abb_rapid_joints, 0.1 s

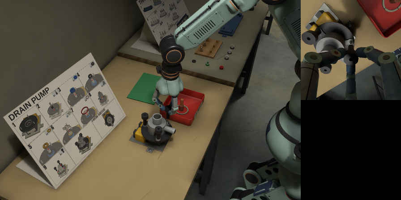R joints -36 24 103 -7 47 -166, 384 289 140, 1 0 -100, -89 -45 0, 21, tips 0 -18 146, 16 9 146, -16 9 146. Torso joints 272. Base. Camera -73 1094 976, 42 -63 -65, -83 -56 1
MoveAbsJ [-36.5,24.1,102.6,-7.0,46.8,-166.1], vmax, fine, tool0;
g_MoveTo 21.0;
Set_thumb [0.0,-18.2,145.7];
Set_index [16.2,9.0,145.9];
Set_middle [-16.2,9.4,145.5];
Set_torso [272.4];
Set_base [0.0,0.0,0.0];

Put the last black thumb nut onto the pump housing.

MoveAbsJ [-36.4,24.4,102.7,-7.0,46.4,-166.0], vmax, fine, tool0;
g_MoveTo 6.2;
Set_thumb [0.0,-7.8,140.9];
Set_index [1.2,1.0,137.9];
Set_middle [-2.2,0.6,137.6];
Set_base [-0.1,0.0,0.0];
